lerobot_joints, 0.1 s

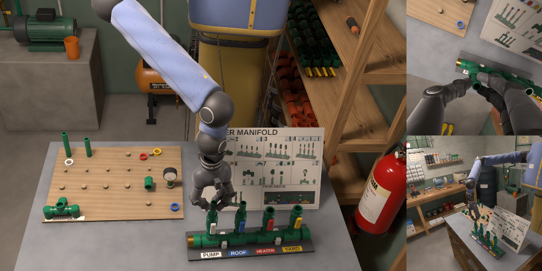R joints 94 16 -111 72 -69 13 32, 904 -36 1044, -3 7 -100, -43 90 7, 8, tips 0 -15 176, 15 15 177, -15 16 178. Torso joints 906. Base. Camera 1747 -44 2092, -73 -3 -68, -8 100 5
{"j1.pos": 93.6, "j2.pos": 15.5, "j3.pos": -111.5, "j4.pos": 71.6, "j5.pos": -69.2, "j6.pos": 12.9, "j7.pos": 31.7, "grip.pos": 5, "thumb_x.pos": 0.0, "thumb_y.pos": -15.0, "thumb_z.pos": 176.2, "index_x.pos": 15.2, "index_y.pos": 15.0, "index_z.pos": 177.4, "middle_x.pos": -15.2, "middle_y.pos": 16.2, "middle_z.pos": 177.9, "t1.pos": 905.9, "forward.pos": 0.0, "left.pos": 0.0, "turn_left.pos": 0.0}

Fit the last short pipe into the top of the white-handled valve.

{"j1.pos": 93.0, "j2.pos": 15.4, "j3.pos": -111.6, "j4.pos": 71.2, "j5.pos": -68.9, "j6.pos": 12.6, "j7.pos": 31.5, "grip.pos": 0, "thumb_x.pos": 0.0, "thumb_y.pos": -10.6, "thumb_z.pos": 174.5, "index_x.pos": 15.2, "index_y.pos": 12.0, "index_z.pos": 176.4, "middle_x.pos": -15.2, "middle_y.pos": 12.3, "middle_z.pos": 176.8, "t1.pos": 905.9, "forward.pos": 0.0, "left.pos": 0.0, "turn_left.pos": 0.0}
